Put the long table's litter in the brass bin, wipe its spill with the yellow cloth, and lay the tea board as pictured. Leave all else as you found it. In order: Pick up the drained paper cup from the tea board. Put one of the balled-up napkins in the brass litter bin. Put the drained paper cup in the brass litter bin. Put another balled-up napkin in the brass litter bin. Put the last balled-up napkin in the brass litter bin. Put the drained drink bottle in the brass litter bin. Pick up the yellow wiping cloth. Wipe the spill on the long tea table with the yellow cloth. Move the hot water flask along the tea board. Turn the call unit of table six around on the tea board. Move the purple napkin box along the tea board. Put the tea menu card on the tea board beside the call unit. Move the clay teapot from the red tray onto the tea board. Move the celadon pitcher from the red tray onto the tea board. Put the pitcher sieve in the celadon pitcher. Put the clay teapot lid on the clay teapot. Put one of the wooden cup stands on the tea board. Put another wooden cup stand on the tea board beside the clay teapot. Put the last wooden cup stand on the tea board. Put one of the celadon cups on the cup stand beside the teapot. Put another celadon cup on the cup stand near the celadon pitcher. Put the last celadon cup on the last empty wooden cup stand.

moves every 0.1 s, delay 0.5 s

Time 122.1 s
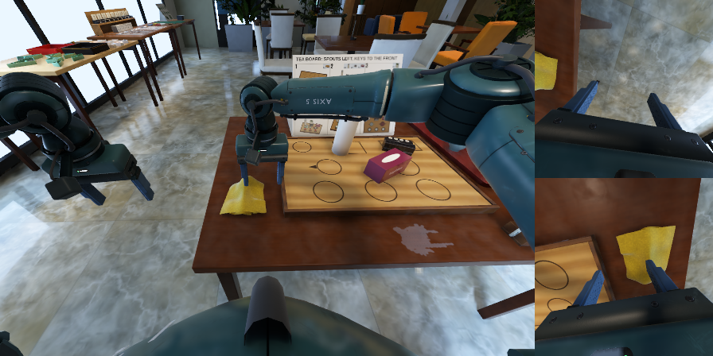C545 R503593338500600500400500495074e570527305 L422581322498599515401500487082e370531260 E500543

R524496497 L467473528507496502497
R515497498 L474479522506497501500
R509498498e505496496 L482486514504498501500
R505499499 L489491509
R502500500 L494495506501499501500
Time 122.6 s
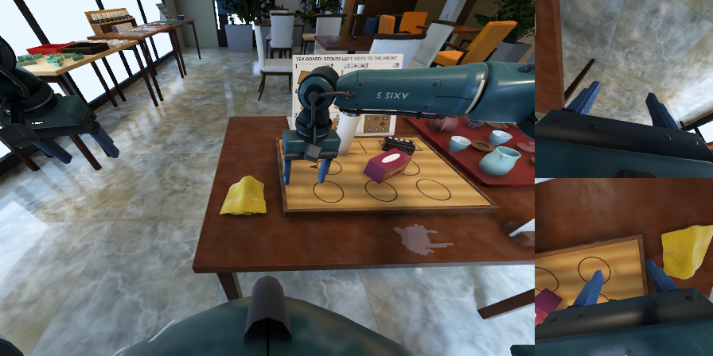C545 R527589334500600500400500495074e592525297 L403565338495596527402500480082e370528259 E500543

L497498504
L498499502501500501500
R500500500
hold
hold
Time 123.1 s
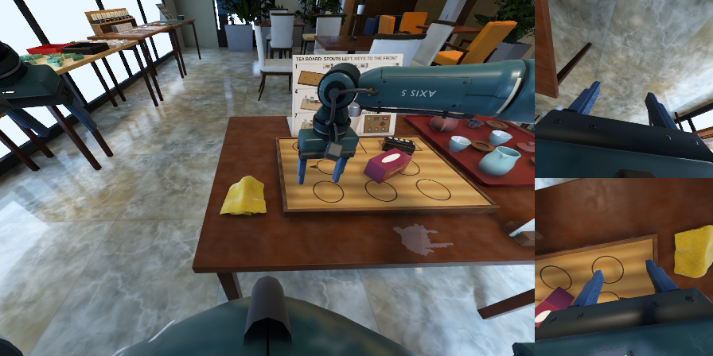C545 R532588333500600500400500495074e595524294 L394558346493594533403500477079e371526261 E500543

B499500497
B496499490
B491498480
B486498470
L501499499 B481497460
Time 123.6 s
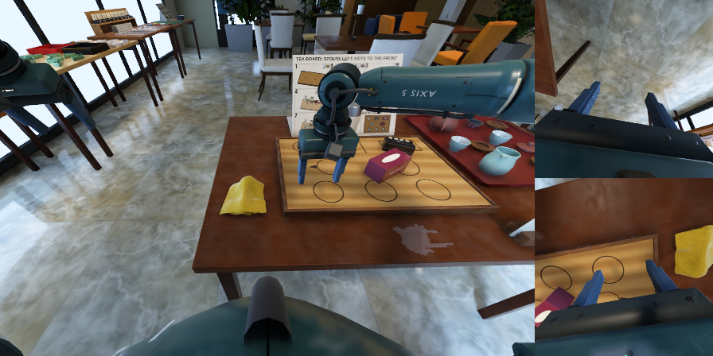C545 R532588333500600500400500495074e595524294 L394558347492594533403500477079e371526261 E500543

B477497451
B473496443
B470496436
B468496431
B466496426
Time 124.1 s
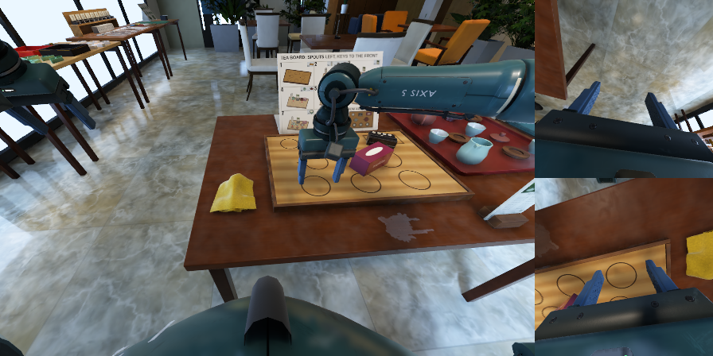C545 R532588333500600500400500495074e596524294 L394558346492594533403500477079e372526261 E500543

B465496423
B464496421
B464496420
B464496422
B465496425
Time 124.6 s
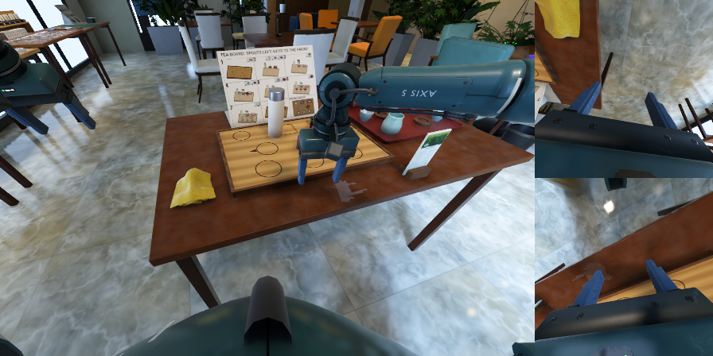C545 R532588333500600500400500495074e595524294 L394558346492594533403500477079e371526261 E500543

B467496429
B470496433
B473496440
B476497448
B480497457
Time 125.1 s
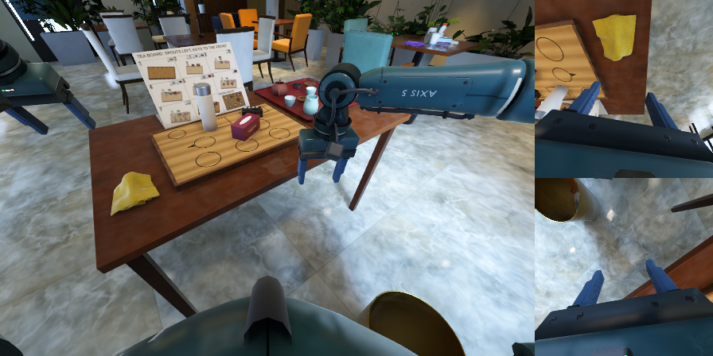C545 R532588333500600500400500495074e595524294 L394558346492594533403500477079e371526261 E500543

B484498466
B489498475
B494499486
B498499494
B500499495
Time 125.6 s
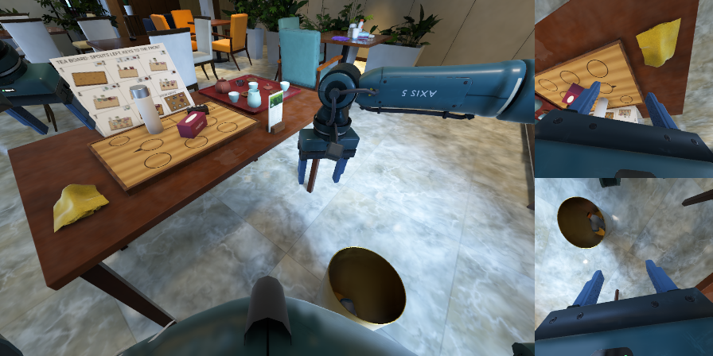C545 R532588334500600500400500495074e595524294 L394557346492594533403500477079e371526261 E500543

B501498489
B501497481
B500495473
B500494466
B500493459
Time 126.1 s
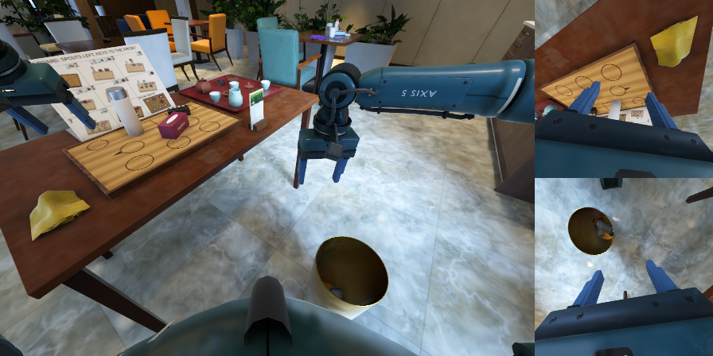C545 R532588333500600500400500495074e596524294 L394558346492594533403500477079e371526261 E500543

B501492453
B501491448
B501490442
B501489437
B501488433
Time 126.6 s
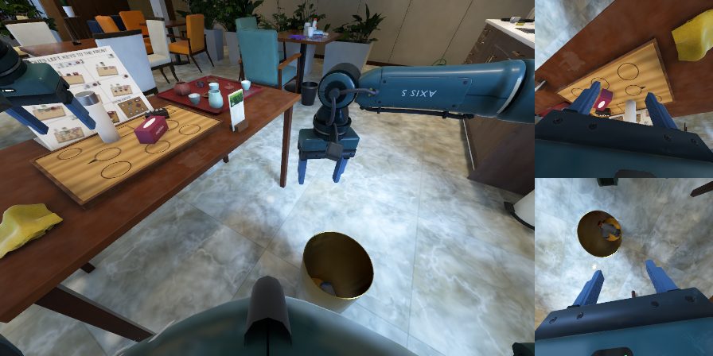C545 R532588333500600500400500495074e596524294 L394558346492594533403500477079e371526261 E500543

B501487429
B501487425
B501487422
B501486419
B501485419
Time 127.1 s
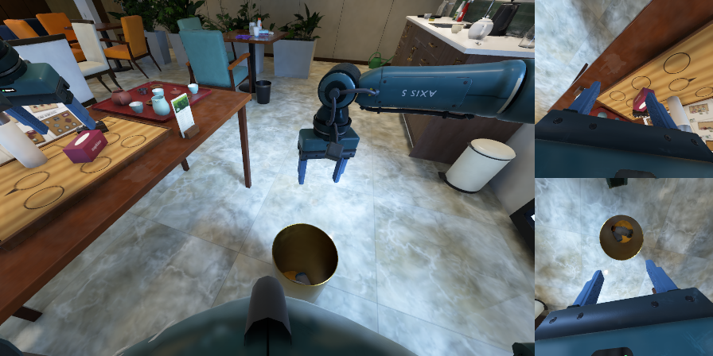C545 R532588333500600500400500495074e596524294 L394558346492594533403500477079e371526261 E500543

B501485417
B500486416
B500486416
B501486418
B501486420
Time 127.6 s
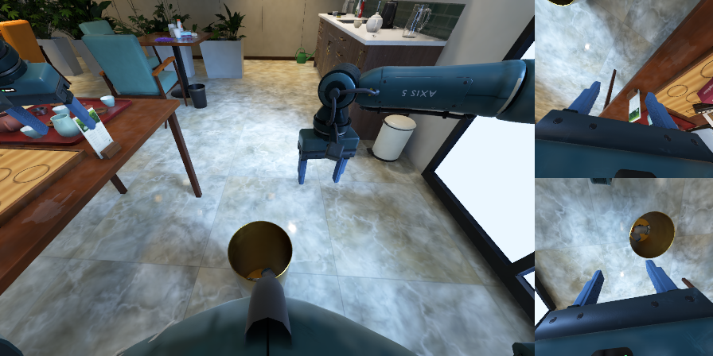C545 R532588333500600500400500495074e595524294 L394558346492594533403500477079e371526261 E500543

B501486421
B501486424
B501487427
B501488431
B501489435
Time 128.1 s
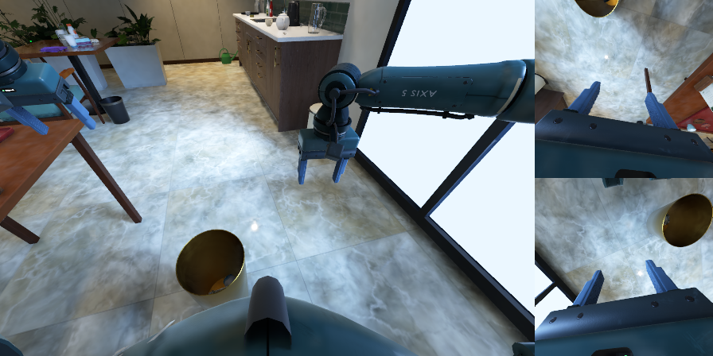C545 R532588333500600500400500495074e595524294 L394558346492594533403500477079e371526261 E500543

B501490440
B501491445
B501492452
B501493458
B500493464
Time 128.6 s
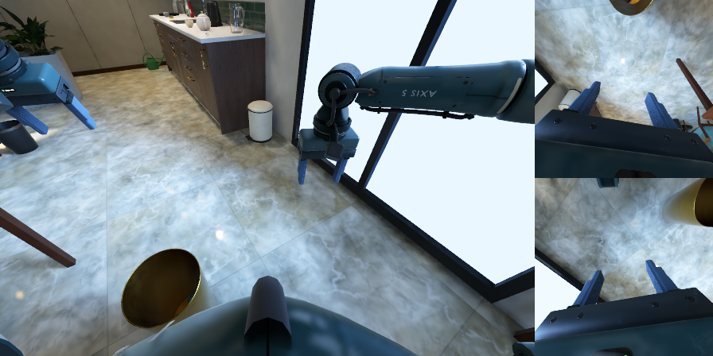C545 R532588333500600500400500495074e595524294 L394558346492594533403500477079e371526261 E500543

B500495471
B501496478
B501497485
B500499492
B500500498
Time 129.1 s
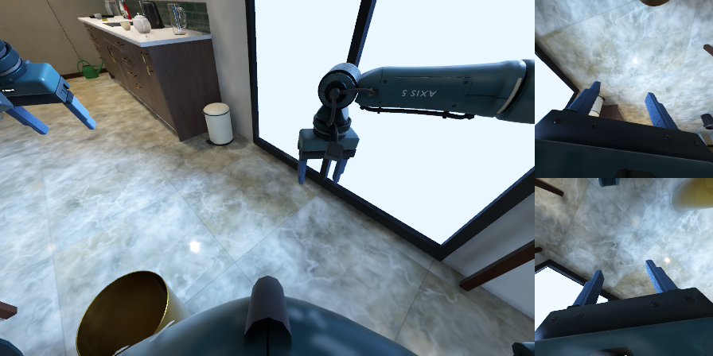C545 R532588333500600500400500495074e595524294 L394558346492594533403500477079e371526261 E500543

B503499503
B506497508
B510495512
B513493515
B516492519
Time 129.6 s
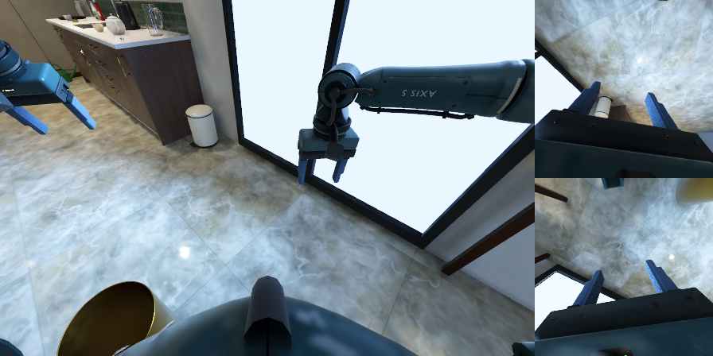C545 R532588334500600500400500495074e595524294 L394558346492594533403500477079e371526261 E500543

B519490523
B522489527
B525488530
B528487534
B531485538
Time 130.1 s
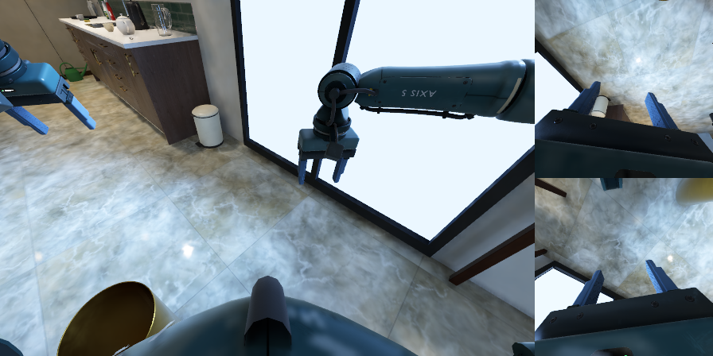C545 R532588333500600500400500495074e595524294 L394558346492594534403500477079e371526261 E500543

B535483541
B537482544
B540482548
B543481552
B545480554
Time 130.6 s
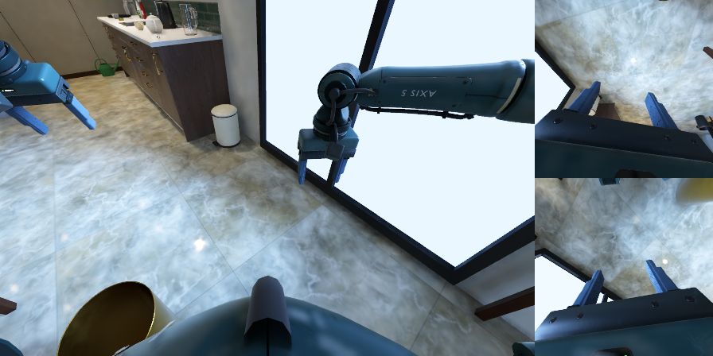C545 R532588334500600500400500495074e595524294 L394558346492594534403500477079e371526261 E500543

B547478556
B549477559
B552477562
B554476564
B557475568
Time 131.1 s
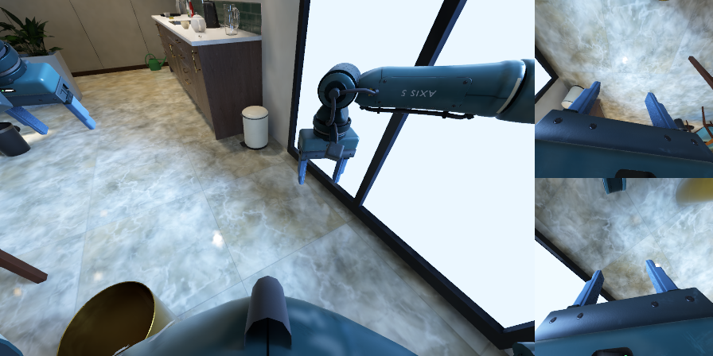C545 R532588333500600500400500495074e595524294 L394558346492594534403500477079e371526261 E500543

B559474570
B561473572
B562473573
B563473575
B565472577
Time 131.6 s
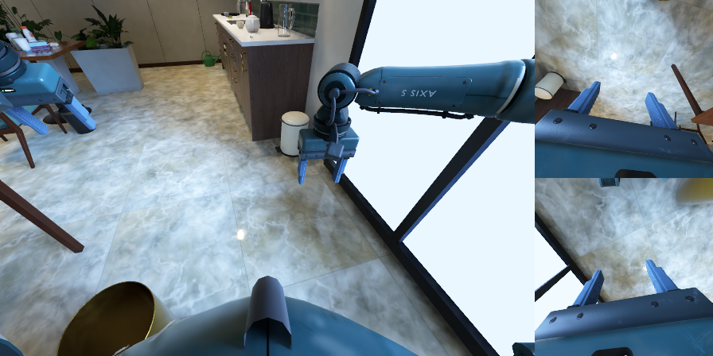C545 R532588333500600500400500495074e595524294 L394557346492594534403500477079e371526261 E500543

B566471578
B567471579
B568471580
B568471581
B569471582
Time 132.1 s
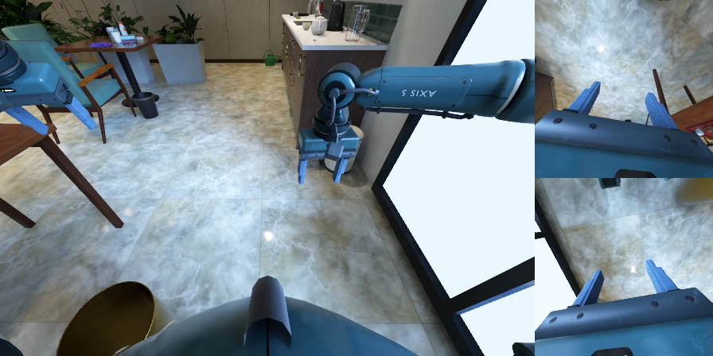C545 R532588334500600500400500495074e595524294 L394558346492594534403500477079e371526261 E500543

B569471582
B570470583
B570470582
B570470583
B570470583
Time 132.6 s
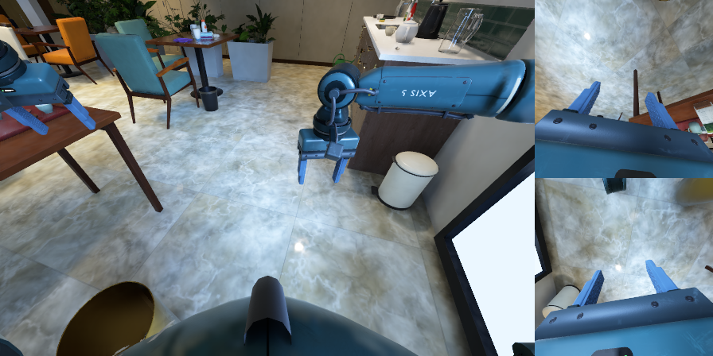C545 R531588333500600500400500495074e595524294 L394557346492594534403500477079e371526261 E500543

B569470582
B568471581
B568471580
B568471580
B566472578
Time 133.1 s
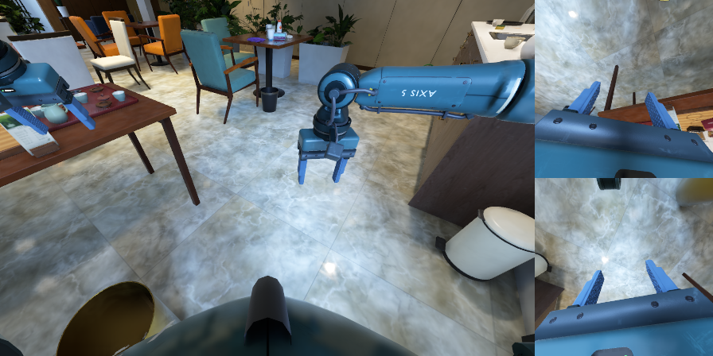C545 R532588333500600500400500495074e595524294 L394558346492594534403500477079e371526261 E500543

B564472577
B563473574
B562473573
B560474571
B558474569
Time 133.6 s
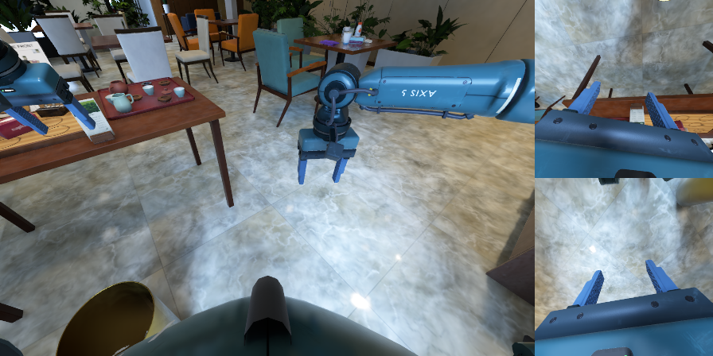C545 R531588333500600500400500495074e595524294 L394557346492594534403500477079e371526261 E500543

B556475568
B554476564
B552477562
B550477559
B547478557
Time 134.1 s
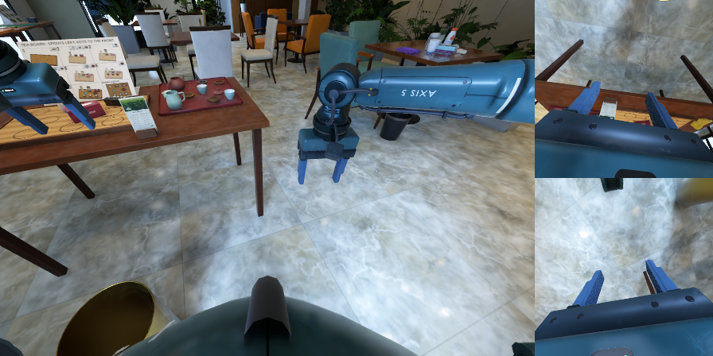C545 R532588334500600500400500495074e595524294 L394557346492594534403500477079e371526261 E500543

B545479554
B543481551
B540482547
B537483545
B534484541
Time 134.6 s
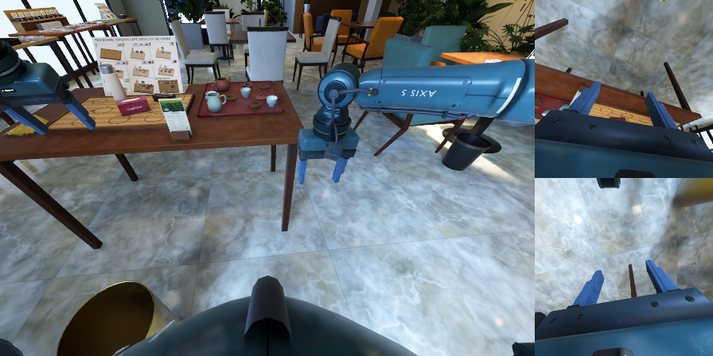C545 R531588333500600500400500495074e595524294 L394558346492594534403500477079e371526261 E500543

B531485538
B528486534
B525488530
B522489526
B519491523
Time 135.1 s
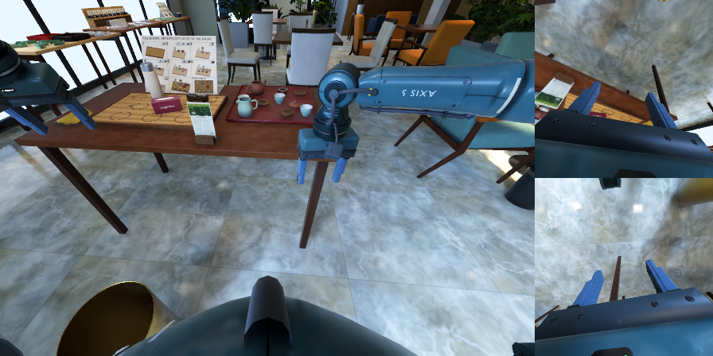C545 R532588333500600500400500495074e595524294 L394558346492594534403500477079e371526261 E500543

B516492520
B512494516
B509495511
B506497507
hold
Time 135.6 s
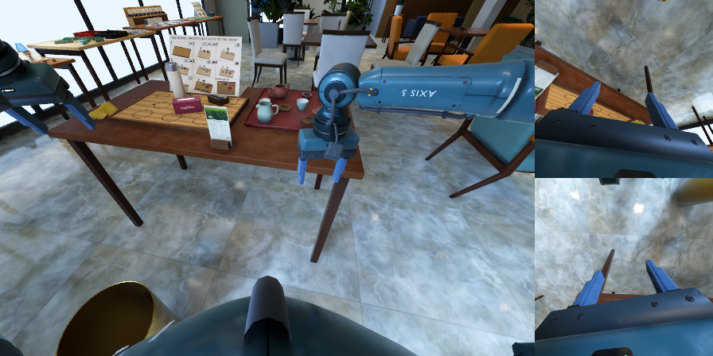C545 R532588333500600500400500495074e595524294 L394558346492594533403500477079e371526261 E500543

B504500499
B513501493
B526501486
B537502479
B546502474
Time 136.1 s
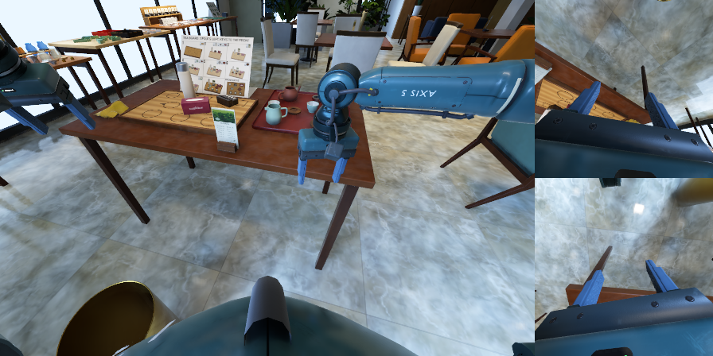C545 R532588333500600500400500495074e595524294 L394558346492594533403500477079e371526261 E500543

B554502470
B560502467
B564503464
B565503464
B563502465
